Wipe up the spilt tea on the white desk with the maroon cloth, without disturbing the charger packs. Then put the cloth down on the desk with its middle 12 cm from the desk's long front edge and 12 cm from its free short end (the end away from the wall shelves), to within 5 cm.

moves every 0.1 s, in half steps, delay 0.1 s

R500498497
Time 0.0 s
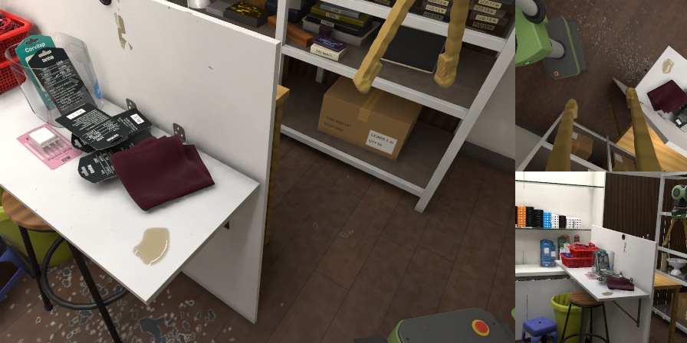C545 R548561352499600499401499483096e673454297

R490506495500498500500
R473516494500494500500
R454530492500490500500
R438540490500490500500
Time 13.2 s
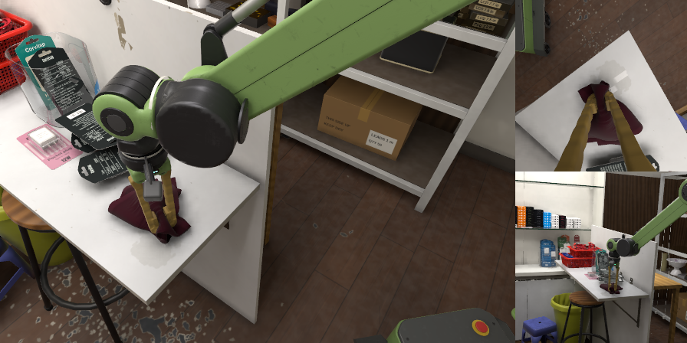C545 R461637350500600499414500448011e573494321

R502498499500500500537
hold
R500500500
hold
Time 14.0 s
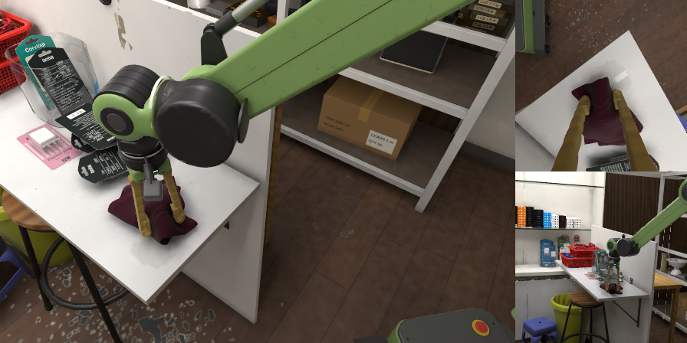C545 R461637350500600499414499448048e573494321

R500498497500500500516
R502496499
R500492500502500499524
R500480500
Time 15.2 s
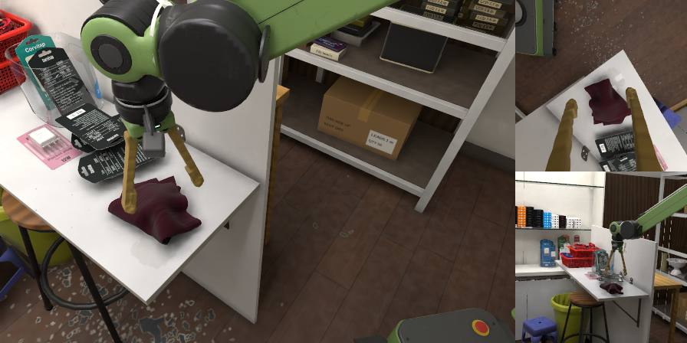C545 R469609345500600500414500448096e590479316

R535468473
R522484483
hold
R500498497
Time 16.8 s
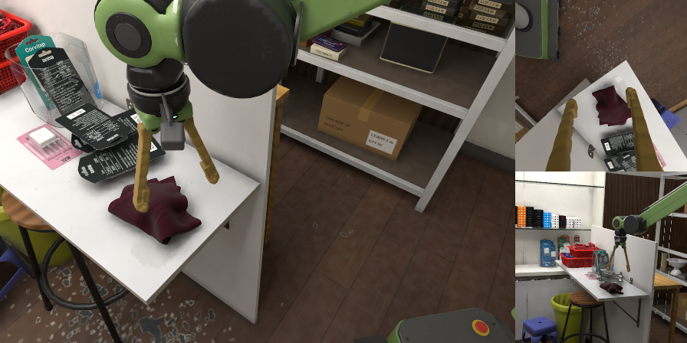C545 R473604341500600500414500448096e595475314

hold
hold
hold
hold
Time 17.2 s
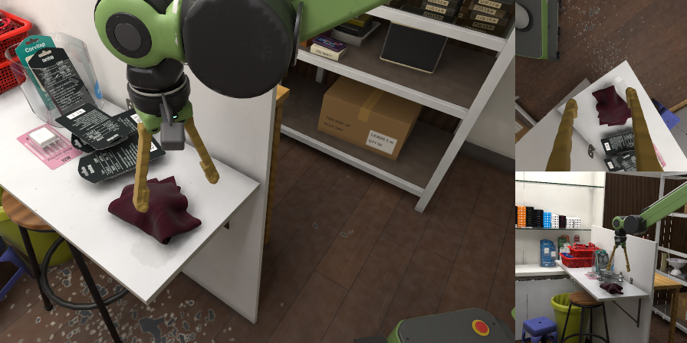C545 R473604341500600500414500448096e595475314

done
